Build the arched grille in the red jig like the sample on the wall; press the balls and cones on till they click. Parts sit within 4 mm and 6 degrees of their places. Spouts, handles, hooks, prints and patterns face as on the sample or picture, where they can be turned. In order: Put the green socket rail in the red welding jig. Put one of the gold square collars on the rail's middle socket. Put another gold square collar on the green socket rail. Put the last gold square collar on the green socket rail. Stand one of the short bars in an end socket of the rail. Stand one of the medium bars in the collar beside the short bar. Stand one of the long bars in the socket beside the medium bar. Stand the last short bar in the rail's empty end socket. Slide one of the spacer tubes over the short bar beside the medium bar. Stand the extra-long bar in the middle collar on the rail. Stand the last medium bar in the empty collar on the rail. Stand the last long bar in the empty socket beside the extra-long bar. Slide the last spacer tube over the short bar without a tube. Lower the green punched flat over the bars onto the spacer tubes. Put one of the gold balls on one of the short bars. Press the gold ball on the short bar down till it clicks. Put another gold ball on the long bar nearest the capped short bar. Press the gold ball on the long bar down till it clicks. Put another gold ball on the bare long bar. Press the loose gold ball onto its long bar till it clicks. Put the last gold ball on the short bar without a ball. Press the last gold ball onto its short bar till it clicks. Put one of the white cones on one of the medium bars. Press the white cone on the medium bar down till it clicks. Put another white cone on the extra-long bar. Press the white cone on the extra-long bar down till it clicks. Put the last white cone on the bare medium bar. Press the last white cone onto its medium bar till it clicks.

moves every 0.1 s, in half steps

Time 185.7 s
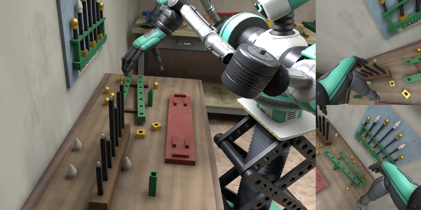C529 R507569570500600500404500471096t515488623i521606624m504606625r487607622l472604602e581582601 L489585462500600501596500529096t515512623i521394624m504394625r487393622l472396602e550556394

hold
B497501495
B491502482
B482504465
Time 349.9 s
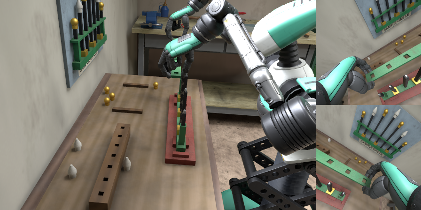C529 R522578542498599488400499506025t515525624i524566625m506566625r490543556l478541551e590583599 L515579444500599514600501494026t515475624i524434626m506434625r490457556l478459551e570575369

R551476453 L549476452
R533496471 L531498470
R516512485 L516514485
R504516495 L504518495
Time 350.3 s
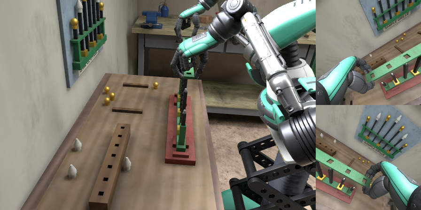C529 R529577535498599488400499505025t515525624i524566625m506566625r490543556l478541551e589581598 L523578437501599514600500494026t515475624i524434626m506434625r490457556l478459551e576577364

R500512500 L500510500
L500502500
hold
hold
hold
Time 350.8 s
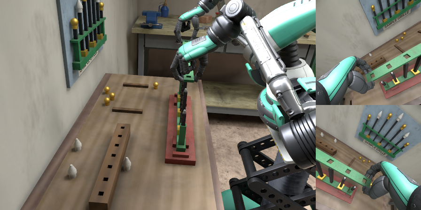C529 R529579534499599488400499505025t515525624i524566625m506566625r490543556l478541551e590582599 L522580437501599514600500494026t515475624i524434626m506434625r490457556l478459551e576578363

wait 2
R500500500t500512497i500494499 L500498500
R500504500499500497500 L500502500498500499500
R500514500 L501512498
R500522500 L501522498
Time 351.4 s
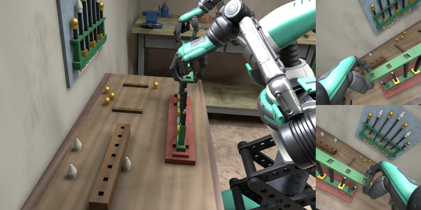C529 R529580534500599487400501505025t515525624i524566626m506566625r490543556l478541551e590582599 L522581437501599513600499494026t515475624i524434626m506434625r490457556l478459551e576578363

R502530501 L501530498
R502534501 L502534501
R502536501 L503536499
R502534501 L503534499
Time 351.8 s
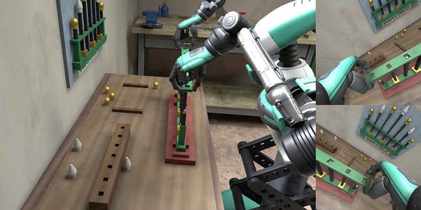C529 R529588534500599487400501505025t515525624i524566626m506566625r490543556l478541551e592586601 L522588437501599513600499494026t515475624i524434626m506434625r490457556l478459551e578581361

R502534501 L503534499
R502534501 L500534500
R502536501 L500536500
R502536501 L501536498
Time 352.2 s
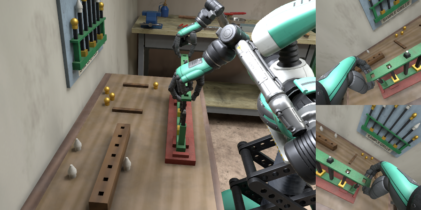C529 R529595535500599487400501505025t515526624i524566626m506566625r490543556l478541551e595589602 L522596437502599513600499494026t515475624i524434626m506434625r490457556l478459551e580585359

R502534501 L503534499
R502532501 L503532499
R502526501 L503526499
R502520501 L500520500
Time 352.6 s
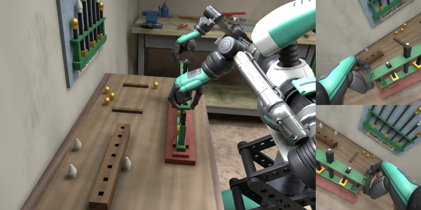C529 R529603535500599487400501505025t515525624i524566626m506566625r490543556l478541551e598591604 L522603437502599513600499494026t515475624i524434626m506434625r490457556l478459551e582587358

L500510500
hold
L503496499
hold
hold
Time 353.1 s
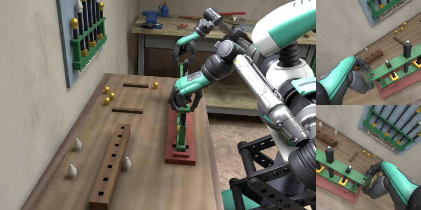C529 R529604535500599487400501505025t515526624i524566626m506566625r490543556l478541551e599591604 L522605437502599513600499494026t515475624i524434626m506434625r490457556l478459551e582588358

hold
R501500498501500503500 L501498498
R503502499500500504500 L503502499501500503500
R502510501 L503510499
R502516501 L503516499
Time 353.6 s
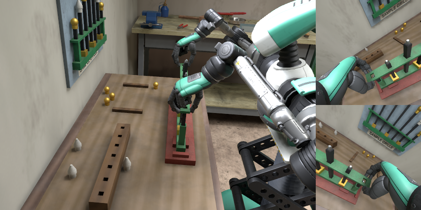C529 R529605534498599487400499505025t515526624i524566626m506566625r490543556l478541551e600592604 L522606437501599513600500494026t515475624i524434626m506434625r490457556l478459551e583588357

R502520501 L502518501
R502516501 L500516500
R502508501 L500510500t501488497
L503502499
